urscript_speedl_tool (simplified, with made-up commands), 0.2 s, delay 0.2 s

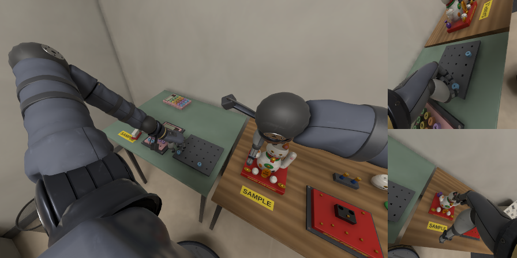R 195 330 258, 0 100 0, 67 0 74, 96, tips 15 -12 123, 21 106 124, 4 106 125, -13 107 122, -28 104 102. L -76 560 423, 2 100 1, -97 3 -25, 5, tips 15 -32 124, 16 -59 125, 6 -44 71, -10 -40 62, -21 -39 56. Base. Camera 601, 0 69 72, 100 0 0

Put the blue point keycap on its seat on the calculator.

right: speedl(in_tool([0.000, 0.000, 0.000, 0.00, 0.00, 0.00]), a=5)
right: rq_move(0)
right: set_thumb([0.000, 0.000, 0.000])
right: set_index([0.000, 0.000, 0.000])
right: set_middle([0.000, 0.000, 0.000])
right: set_ring([0.000, 0.000, 0.000])
right: set_little([0.000, 0.000, 0.000])
left: speedl(in_tool([-0.094, 0.107, -0.035, 0.00, 0.00, 0.00]), a=5)
left: rq_move(255)
left: set_thumb([0.000, 0.000, 0.000])
left: set_index([0.000, 0.000, 0.000])
left: set_middle([0.000, 0.000, -0.005])
left: set_ring([0.000, 0.000, -0.005])
left: set_little([0.000, -0.003, -0.007])
set_base([0.000, 0.000, 0.00])
